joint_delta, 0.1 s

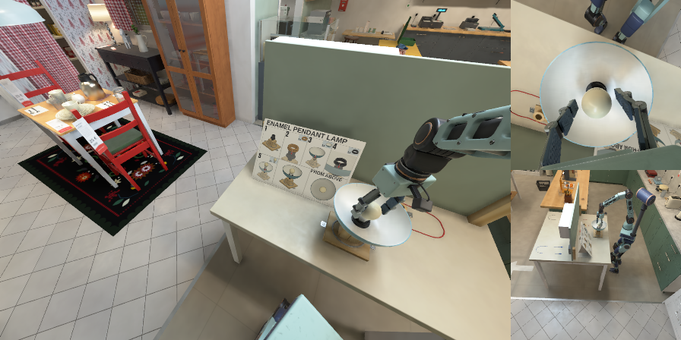R joints -17 14 4 113 -1 53 147, 424 152 192, 1 1 -100, -82 57 0, 84. Torso joints 394. Base. Head 48 47. Camera -27 194 670, 46 51 -73, 74 -67 0

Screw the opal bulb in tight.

R500493500494501512499500 B500500500 E500500
